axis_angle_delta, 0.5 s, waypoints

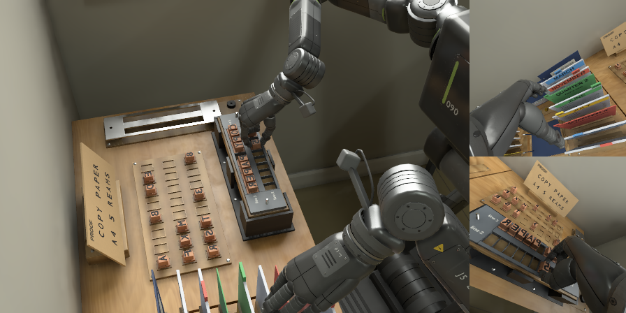R 404 -271 90, 0 0 -100, 98 -18 0, 6, tips 15 32 124, 16 61 125, 7 45 63, -10 43 56, -22 42 51. L 551 229 324, -1 0 -100, -100 0 1, 96, tips 15 12 123, 21 -106 124, 4 -106 125, -13 -107 122, -28 -104 102. Base. Camera 777 508 1015, -25 -61 -75, -93 37 1

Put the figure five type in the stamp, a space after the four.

right position: -0.1 0.0 -0.2; rotation: 0.10 0.99 0.08 0.2; gripper: 1.4; thumb: 0.0 -0.5 0.0; index: 0.0 0.6 0.0; middle: 0.0 -0.1 0.1; ring: 0.0 -0.1 0.0; little: 0.0 0.0 0.0
left position: 0.0 0.0 0.0; rotation: 0.10 -0.99 0.12 0.2
base: 0.0 0.0 0.0
